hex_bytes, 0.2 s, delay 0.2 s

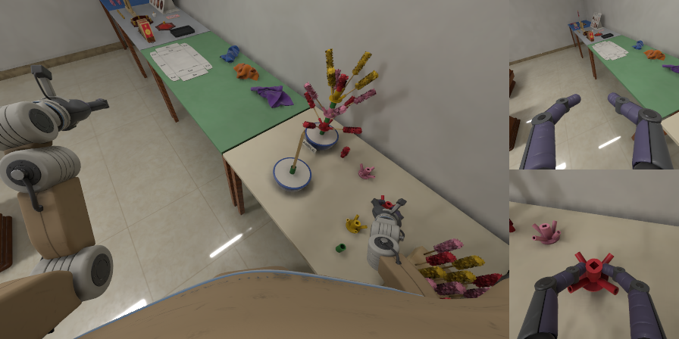R 514 696 307, 58 53 61, 73 0 -68, 20, tips 0 -19 146, 0 18 146. L -440 321 431, -27 44 85, 96 10 26, 41, tips 0 29 146, 0 -28 147. Base. Head -7 55. Camera 754, 0 83 56, 100 0 0

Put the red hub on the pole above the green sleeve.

9F873D73588C7AF734F4C800800800800800800800800800800800800AC9800800800800800800800800800800800
